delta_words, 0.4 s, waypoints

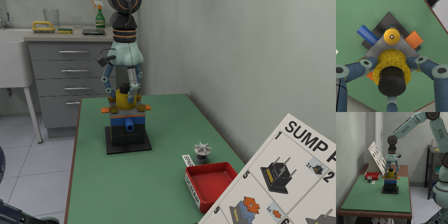R -105 270 646, 0 100 1, -50 -1 87, 53, tips 0 -34 147, 29 17 147, -31 18 147. Base. Camera 435, 3 45 90, 100 -6 0

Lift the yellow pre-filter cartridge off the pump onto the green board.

R up 10 close 17t500511496i485491494m515491495
